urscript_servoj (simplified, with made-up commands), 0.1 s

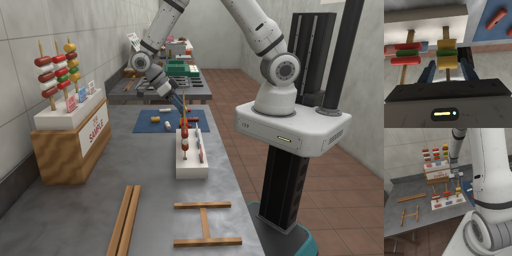R joints 41 34 114 -1 72 -1, 316 -227 145, -49 41 -77, -64 -77 -1, 56. Torso joints 532. Base. Camera 908 454 451, -63 -67 -39, -73 68 1
servoj([0.7185, 0.5941, 1.9824, -0.0112, 1.2614, -0.0232])
rq_move(125)
set_torso([0.532])
set_base([0.000, 0.000, 0.0000])

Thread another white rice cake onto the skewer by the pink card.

set_base([0.000, 0.000, 0.0001])
